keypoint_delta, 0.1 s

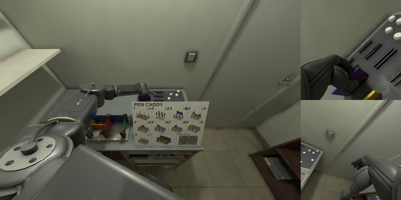R 428 113 252, 0 100 0, 39 0 92, 81, tips 13 -10 103, 18 89 104, 3 90 105, -11 90 102, -24 88 86. L -31 616 574, 1 100 1, -6 1 -100, 20, tips 12 -23 104, 20 -56 105, 5 -56 105, -8 -34 56, -18 -33 50. Base. Head 23 49. Camera 680, 0 75 66, 100 0 0

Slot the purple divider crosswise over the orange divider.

R500500500500500500500500500 L500501500500500510498500490t500495500i500505500m500505500r500500500l500501500 B500500500
